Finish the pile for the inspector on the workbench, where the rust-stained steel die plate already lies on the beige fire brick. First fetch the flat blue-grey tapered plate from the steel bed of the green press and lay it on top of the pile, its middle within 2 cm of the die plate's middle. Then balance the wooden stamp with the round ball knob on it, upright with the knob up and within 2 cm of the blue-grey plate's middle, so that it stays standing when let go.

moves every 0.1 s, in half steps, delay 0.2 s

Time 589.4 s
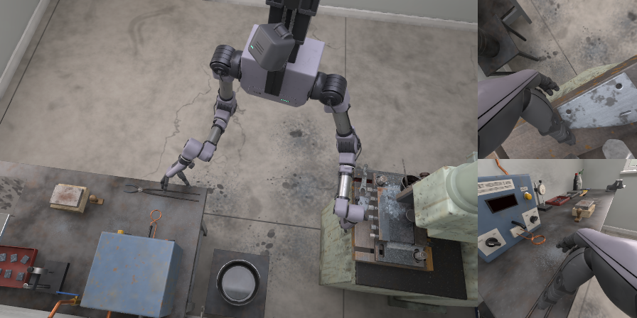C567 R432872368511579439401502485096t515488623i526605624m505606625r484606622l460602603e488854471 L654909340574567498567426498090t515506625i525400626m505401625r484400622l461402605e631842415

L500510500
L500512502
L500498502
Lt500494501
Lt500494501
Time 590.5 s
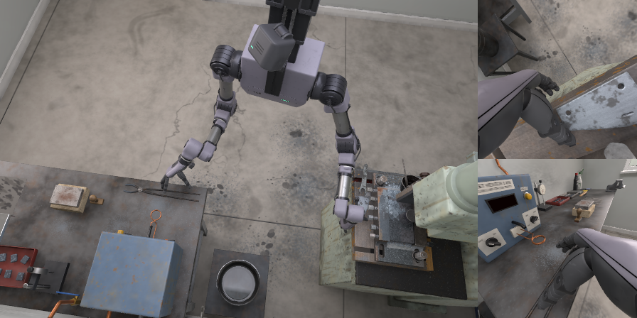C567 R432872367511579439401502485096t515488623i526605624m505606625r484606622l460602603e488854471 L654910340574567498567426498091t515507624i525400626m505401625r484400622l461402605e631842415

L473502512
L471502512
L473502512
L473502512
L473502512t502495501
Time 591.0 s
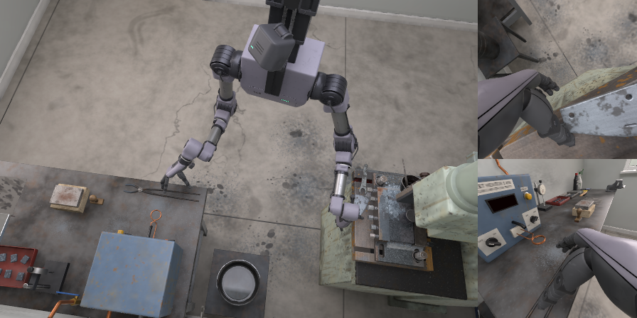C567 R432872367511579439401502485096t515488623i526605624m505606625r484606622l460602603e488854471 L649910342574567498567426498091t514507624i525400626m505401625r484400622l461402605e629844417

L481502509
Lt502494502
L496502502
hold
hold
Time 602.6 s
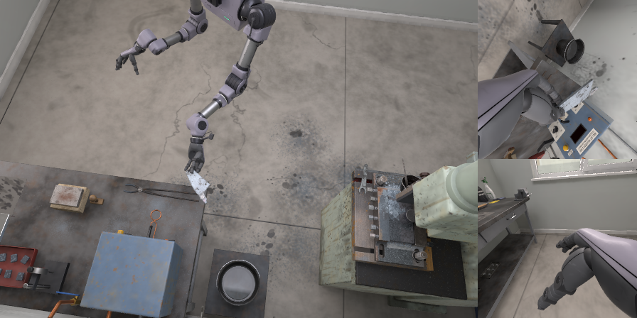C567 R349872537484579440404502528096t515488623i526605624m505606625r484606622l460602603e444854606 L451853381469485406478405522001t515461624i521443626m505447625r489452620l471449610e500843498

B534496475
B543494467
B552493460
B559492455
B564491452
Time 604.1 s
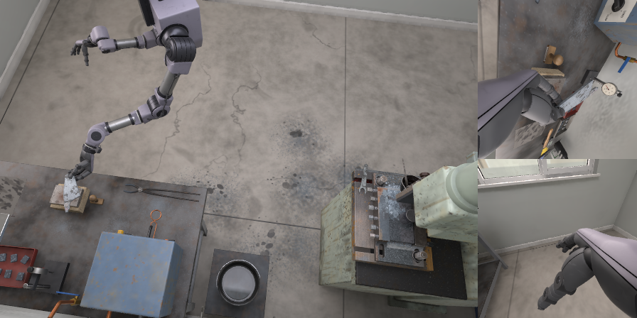C567 R278872556461579452423502564096t515488623i526605624m505606625r484606622l460602603e392854582 L309853373434485426489405529001t515461624i521444626m505447625r489452620l471449610e399843461

hold
hold
hold
Lt499470485i498524488r500503499
hold
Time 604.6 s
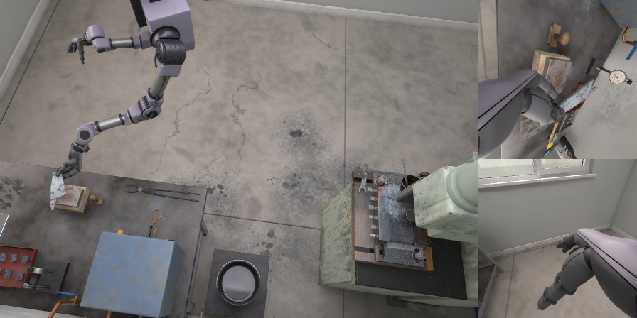C567 R275872558461579453425502566096t515488623i526605624m505606625r484606622l460602603e391854582 L302853374433485428489405530001t515461624i521444626m505447625r489452620l471449610e395843461

hold
L498524504496500500500
L496550508494502502500
L497568512492502504500
L497568510492502504500
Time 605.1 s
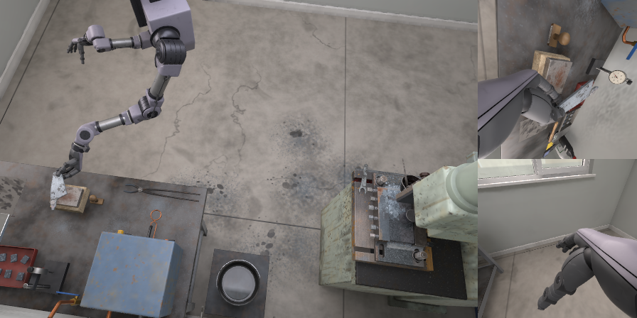C567 R275872558460579453425502566096t515488623i526605624m505606625r484606622l460602603e391854582 L302856375433484428489405531001t515461624i521444625m505447625r489452620l471449610e396844461

L496564506494502502500
L498552502
L500538498
L500526498
L500518498
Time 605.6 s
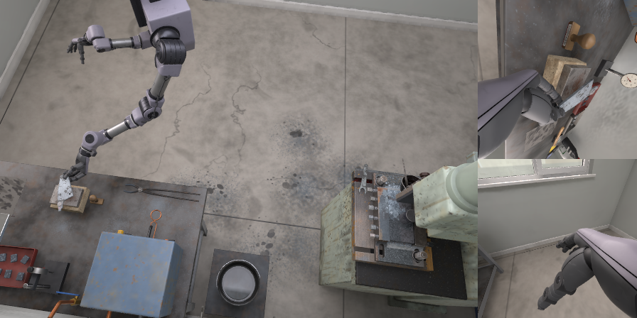C567 R275872558460579453425502566096t515488623i526605624m505606625r484606622l460602603e390854582 L301873377432480429492406534001t515461624i521444625m505447625r489452620l471449610e396843459

L500514498m500503499r500504498
L500508498
hold
hold
hold
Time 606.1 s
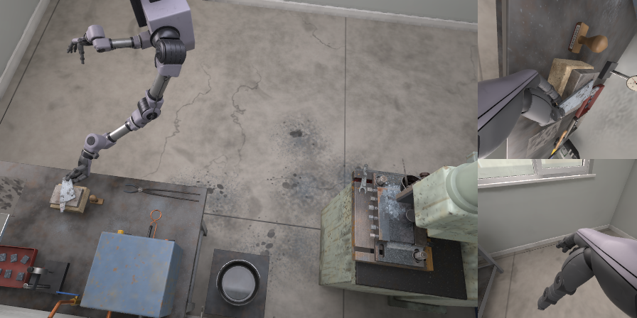C567 R275872558460579453425502566096t515488623i526605624m505606625r484606622l460602603e390854582 L301877377432480429492406534000t515461624i521444625m505447625r489453620l471449610e395842458

L500500500500500500500t499484494i499512495m500501499r500502499
Lt500501500i500501500m500501500r500501500
Li500499500m500499500r500499500l500499500
Li500499500
Lt499499500i500499500m500498500r500498500l500498500
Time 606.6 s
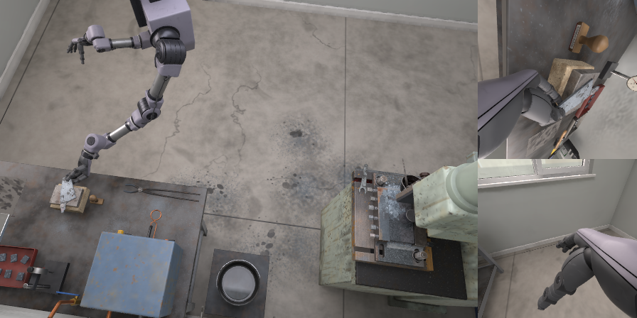C567 R275872558460579453425502566096t515488623i526605624m505606625r484606622l460602603e390854582 L301877377432480429493406534003t516463625i521443626m505447625r489453620l471449610e395843458

Lt499500500i500499500m500498500r500498500l500498500
Lt499504499i500495499m500494500r499494500l499495500
Lt500506499i501493499m500492500r499492500l499494500
Lt500506499i500495499r499491501l498490500
Lt500503500i500499500r499491501
L507500510t500500501
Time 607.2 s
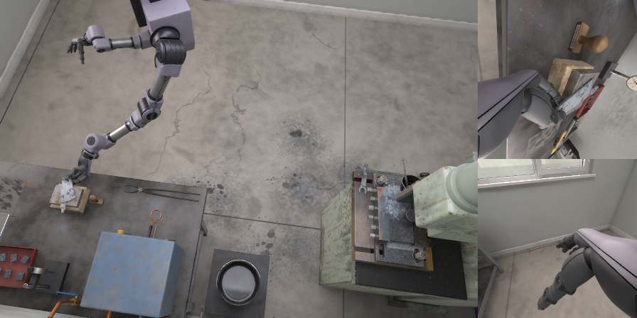C567 R275872558460579453425502566096t515488623i526605624m505606625r484606622l460602603e390854582 L301877377432480429492406534015t515468624i522437625m505439625r488445620l470442610e395843458

L520500525r500496501
L530498538502498502500t500499500
L535490544506496506500
L524480535511492511500
L509474519517486517500
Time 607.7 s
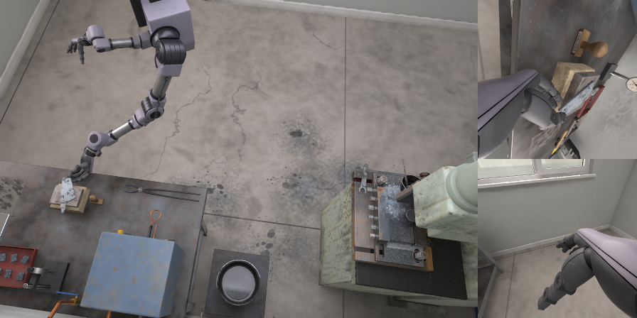C567 R275872558460579453425502566096t515488623i526605624m505606625r484606622l460602603e390854582 L305877381432480429493406534017t515469625i522437625m505437625r488437622l468436610e400846462

L498468506523482523500t500503500i500498500m500497500r500498500l500498500
L496464502525482525500
L498464502525480525500t500504500i500496500m500496500r500496500l499496500
L496464502525480525500t500503500m500497500r500496500
L496464502523482523500t500503500i500496500m500497500r500496500l499497500
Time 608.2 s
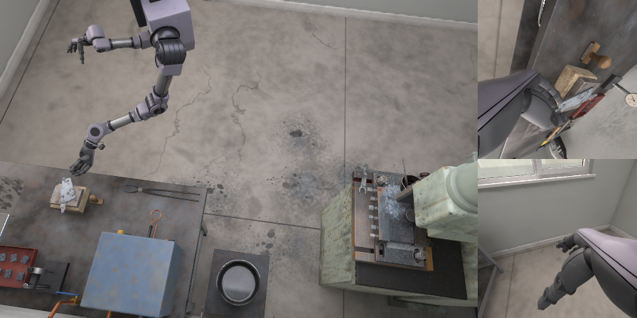C567 R275872558460579453425502566096t515488623i526605624m505606625r484606622l460602603e390854582 L308869386446484417507401515021t515472624i522435625m505435625r488435622l468434610e401847470

L496462500524482525500t500504500i500496500m500496500r500496500l499496500
L498464500524482525500
L496464500525482523500t500505500i500496500m500496500r500496500l499496500
L498464500525480523500t500503500
L500466498525480525500t500505500i500495500m500496500r500495500l499496500
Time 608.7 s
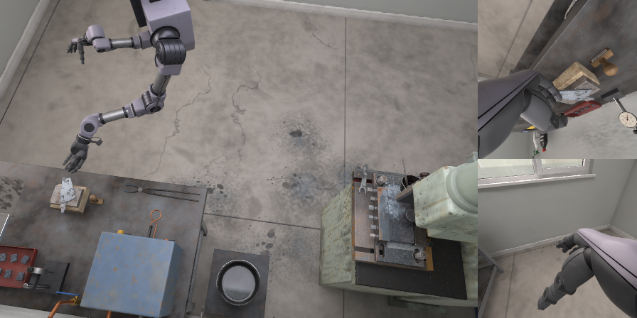C567 R275872558460579453425502566096t515488623i526605624m505606625r484606622l460602603e390854582 L308860386463494407528404495032t515476624i523430625m505429625r487429622l467429610e396845470

L504468494524482525500t500503500i500497500r500498500
L508470492523482523500t500505500i500495500m500495500r500495500l499495500
L510474491525482523500t500503500i500498500m500497500r500498500l499498500
L511474489525482525500t500505500i500495500m500495500r500495500l499495500
L513478487525482525500t500503500i500498500m500498500r500498500l500498500
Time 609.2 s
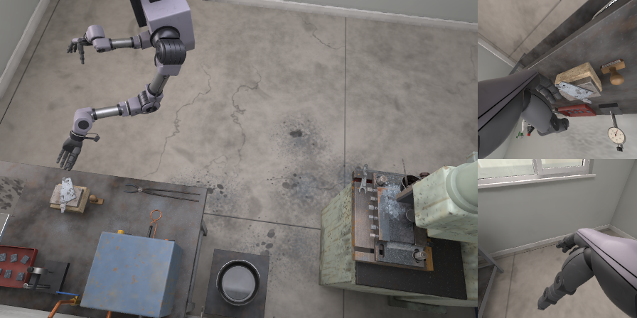C567 R275872558460579453425502566096t515488623i526605624m505606625r484606622l460602603e390854582 L309852385480510403549415481044t515483624i523423625m505423625r487423622l466423610e393843467

L517480483525480523500t500505500i500495500m500495500r500495500l499495500
L519482483523482523500t500504500r500496500
L521484481523482523500
L523486481525482523500
L525486478525482525500
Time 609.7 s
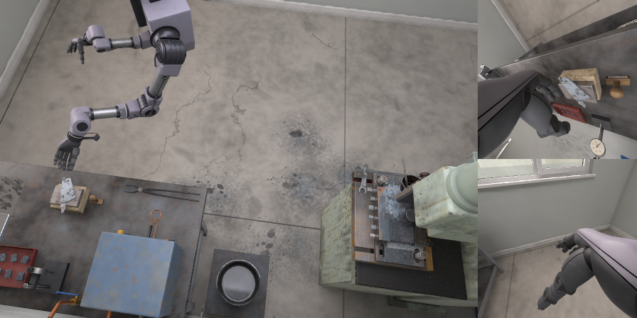C567 R275872558460579453425502566096t515488623i526605624m505606625r484606622l460602603e390854582 L314847381491529405570434473056t515489624i524418625m505417625r486417622l464417610e394843460

L525488476525482525500
L525492478523482523500
L525494478525480523500
L523498479525480525500
L523500479525482525500
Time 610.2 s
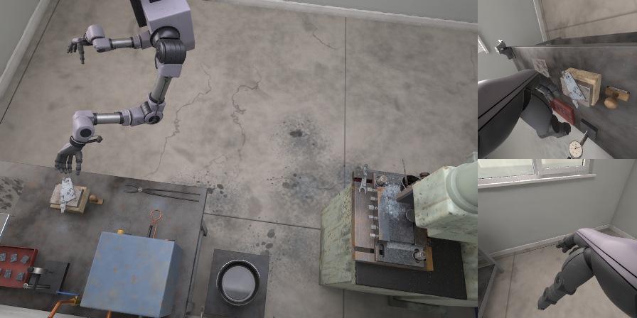C567 R275872558460579452425502566096t515488623i526605624m505606625r484606622l460602603e390854582 L321845376498549413587457474057t515489624i524417625m505417625r486417622l464416610e401842449

L523502481523482523500
L523506481525482523500
L523510481525482525500
L521510481524482525500
L521514481524482525500
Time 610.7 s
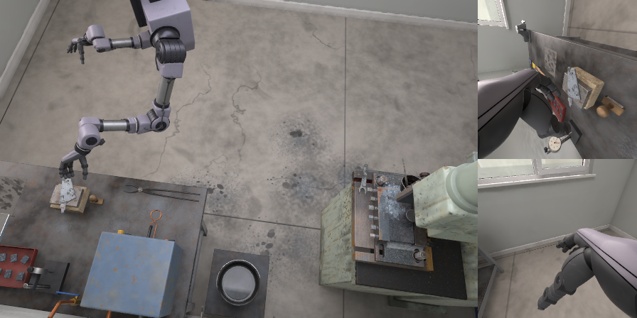C567 R275872558460579452425502566096t515488623i526605624m505606625r484606622l460602603e390854582 L327847371499568427597482483057t515489624i524417625m505417625r486417622l464416610e412841438

L519516483525482525500
L519520483525482523500
L519522483524482525500
L519526483524482525500
L521526485525482523500
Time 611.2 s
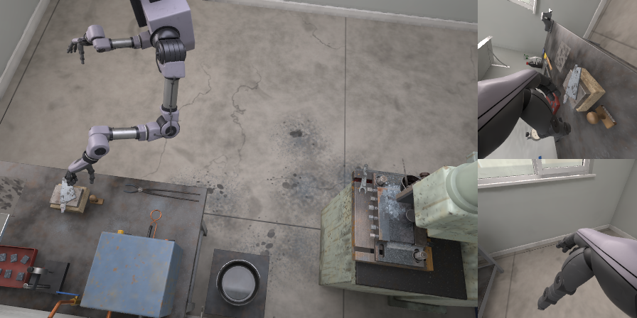C567 R275872558460579452425502566096t515488623i526605624m505606625r484606622l460602603e390854582 L331852367494583444600507498057t515489624i524417625m505417625r486417622l464416610e425839430

L519526483525482525500
L519524483524482525500
L519524485523482523500
L517522487521486519500
L513518489517488517500
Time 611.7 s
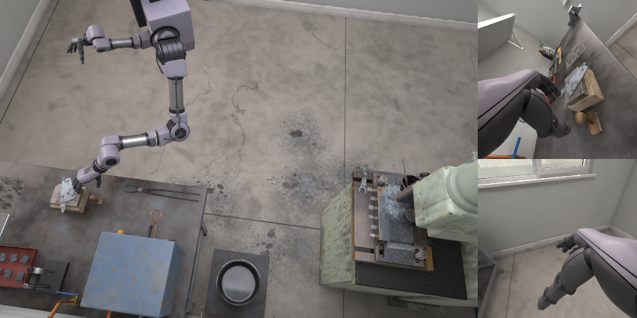C567 R275872558460579452425502566096t515488623i526605624m505606625r484606622l460602603e390854582 L336858363483591462595526519057t515489624i524417625m505417625r486417622l464416610e436836426

L510512493511492511500
L504506496504496506500
L500502498
hold
L500500502500500500500
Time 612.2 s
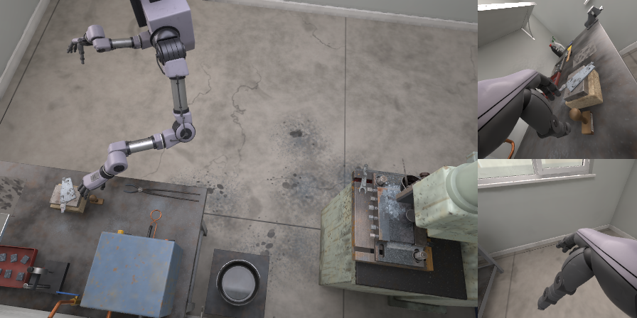C567 R275872558460579453425502566096t515488623i526605624m505606625r484606622l460602603e390854582 L338862361475592470590533529057t515489624i524417625m505417625r486417622l464416610e440834425

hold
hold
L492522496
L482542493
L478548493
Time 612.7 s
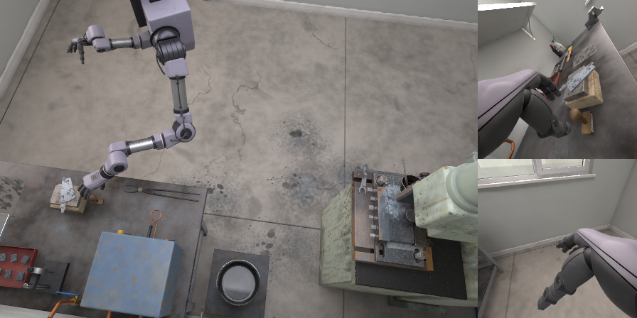C567 R275872558460579453425502566096t515488623i526605624m505606625r484606622l460602603e390854582 L338864361475592470590533529057t515489624i524417625m505417625r486417622l464416610e439835426

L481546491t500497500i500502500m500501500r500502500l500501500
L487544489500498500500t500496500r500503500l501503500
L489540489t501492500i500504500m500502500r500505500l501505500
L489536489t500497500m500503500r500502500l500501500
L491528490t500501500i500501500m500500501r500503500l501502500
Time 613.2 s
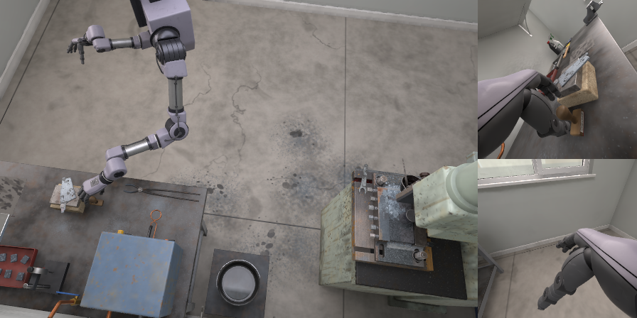C567 R275872558460579453425502566096t515488623i526605624m505606625r484606622l460602603e391854582 L333876358475592471589533530051t515485624i524420625m505418625r486420622l465420610e430839430

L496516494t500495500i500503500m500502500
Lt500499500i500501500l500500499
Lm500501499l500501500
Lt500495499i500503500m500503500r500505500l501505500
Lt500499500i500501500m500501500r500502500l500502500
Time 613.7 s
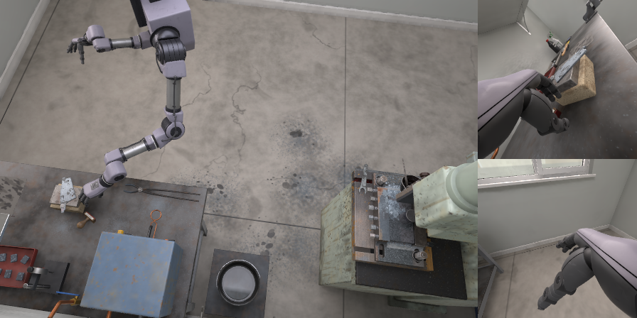C567 R275872558460579453425502566096t515488623i526605624m505606625r484606622l460602603e390854582 L332880357475592470589533530045t515482624i523422625m505421625r487422622l465421609e427839431

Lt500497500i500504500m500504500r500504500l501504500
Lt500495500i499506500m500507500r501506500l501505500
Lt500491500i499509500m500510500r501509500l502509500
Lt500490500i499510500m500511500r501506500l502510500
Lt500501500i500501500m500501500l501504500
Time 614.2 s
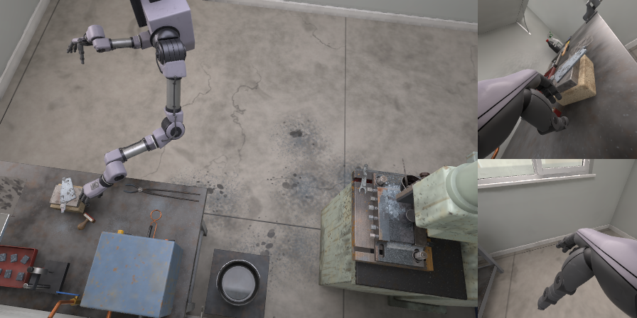C567 R275872558460579453425502566096t515488623i526605624m505606625r484606622l460602603e390854582 L332880357476592470589533530031t515475624i523430625m505428625r487431622l467429609e427839431

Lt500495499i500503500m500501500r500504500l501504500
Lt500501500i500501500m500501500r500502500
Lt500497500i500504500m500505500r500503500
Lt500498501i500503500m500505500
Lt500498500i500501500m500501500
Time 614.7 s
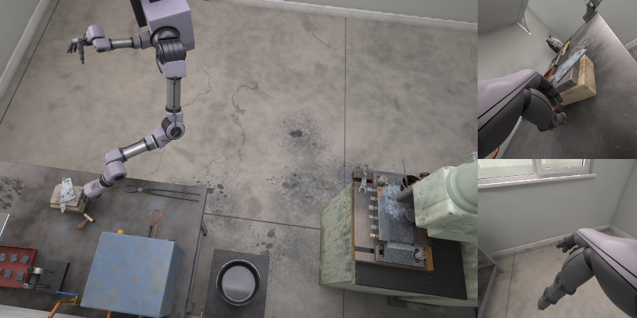C567 R275872558460579453425502566096t515488623i526605624m505606625r484606622l460602603e390854582 L332880357476592470589533530021t515471624i522435625m505433625r488436622l468436609e427839431

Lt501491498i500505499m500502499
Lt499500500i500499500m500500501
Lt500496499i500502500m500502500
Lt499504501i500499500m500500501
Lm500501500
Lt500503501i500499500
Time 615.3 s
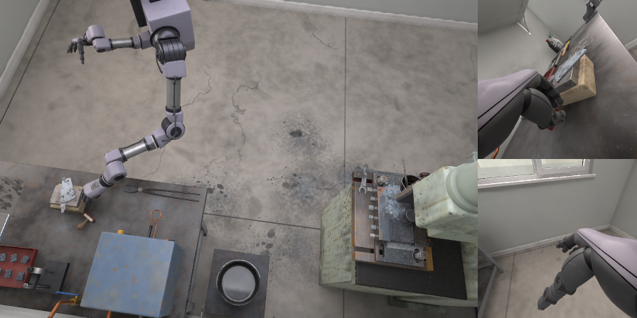C567 R275872558460579453425502566096t515488623i526605624m505606625r484606622l460602603e390854582 L332879357476592470589533530013t515467624i522439625m505437626r488437622l469437609e427839430

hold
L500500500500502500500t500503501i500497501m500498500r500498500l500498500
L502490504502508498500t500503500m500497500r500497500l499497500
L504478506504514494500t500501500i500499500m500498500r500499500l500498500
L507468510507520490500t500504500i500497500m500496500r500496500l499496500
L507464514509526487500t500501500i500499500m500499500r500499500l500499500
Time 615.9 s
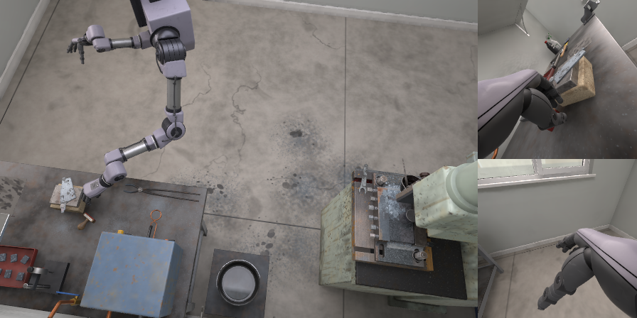C567 R275872558460579453425502566096t515488623i526605624m505606625r484606622l460602603e390854582 L333878358476593473591531526020t515471625i522436626m505436626r488435622l468434609e428837429

L503466520509528485500t500504500i500496500m500496500r500496500l499497500
L498470528511532485500t500501500i500499500m500499500r500500499l500499500
L492476535511532485500t500504500i500496500m500496500r500497500l499497500
L490482539511532485500t500501500i500499500m500499500r500499500l500499500
L487486543511532485500t500504500i500496500m500497500r500496500l499496500
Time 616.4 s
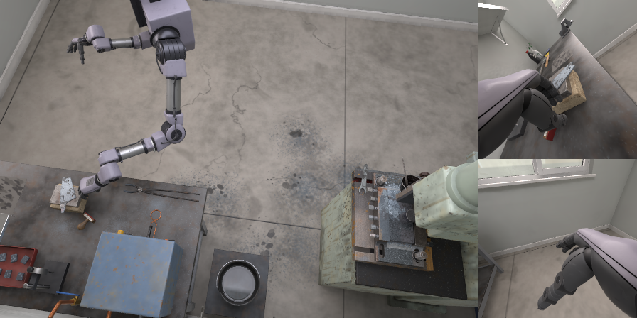C567 R275872558460579453425502566096t515488623i526605624m505606625r484606622l460602603e390854582 L333870364482597485598519505026t515474625i522433625m505432626r487433622l467432609e429832422

L483490545511532485500t500501500i500499500m500500499r500499500l500499500
L481492547511532485500t500504500i500496500m500496500r500496500l499496500
L481494547511530485500t500501500i500499500m500499500r500499500l500499500
L483494545511530485500t500504500i500496500m500496500r500496500l499497500
L483494543509528485500t500506500i501494500m500494500r499494500l499494500
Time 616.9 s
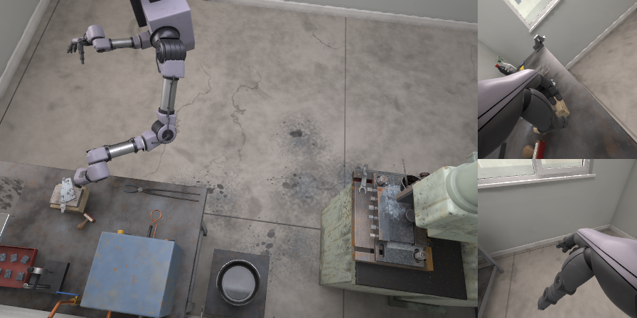C567 R275872558460579453425502566096t515488623i526605624m505606625r484606622l460602603e391854582 L330867377494600498597506475035t515478625i523428625m505428625r487428622l467427609e416829421

L486494537507524488500t500509500i501491500m500491500r499491500l498492500
L490496529507518490500l499493500
L495498516504510494500
L498500506502504498500
hold
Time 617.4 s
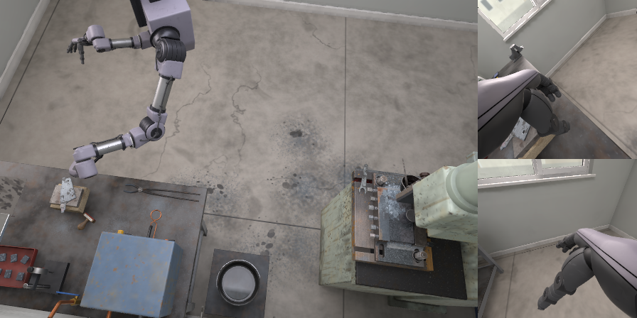C567 R275872558460579453425502566096t515488623i526605624m505606625r484606622l460602603e391854582 L327866386504600505590498457053t515487625i524419625m505419625r486419622l465418610e405827423

hold
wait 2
B501503500
B506510500
B512521500
L498496494 B519533500
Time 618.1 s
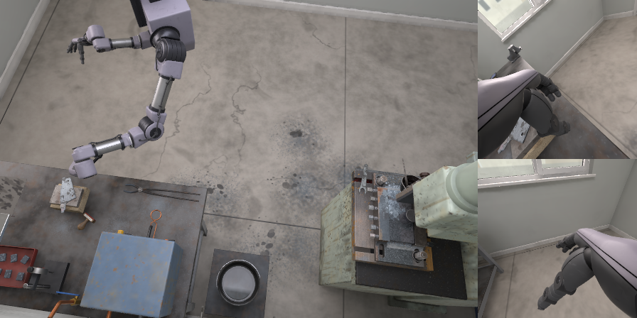C567 R275872558460579453425502566096t515488623i526605624m505606625r484606622l460602603e390854580 L327866386504600506590499457053t515487625i524419625m505419625r486419622l465418610e405827421

B525543500
B529550499
B531554499
B532556499
B532555500
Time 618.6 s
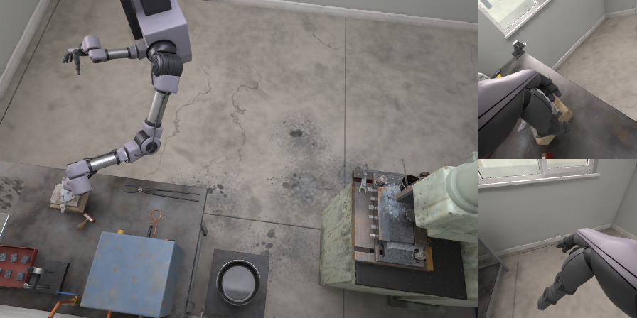C567 R272872534460579453425502566096t515488623i526605624m505606625r484606622l460602603e387854554 L324866362504600505590498456053t515487625i524419625m505419625r486419622l465418610e401827395

B531553500
B527546500
B522538499
B517529499
B511518500
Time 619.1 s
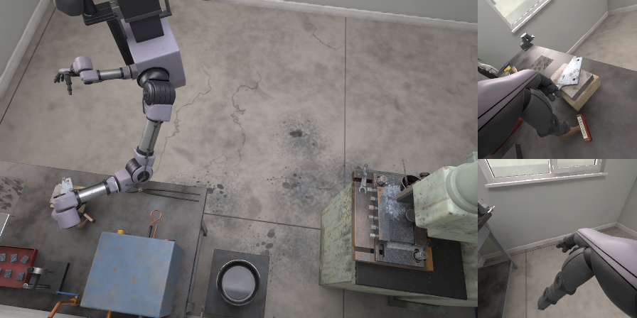C567 R268872502460579453425502566096t515488623i526605624m505606625r484606622l460602603e383854524 L319866330504600505590498456053t515487625i524419625m505419625r486419622l465418610e397827365

hold
hold
hold
hold
hold
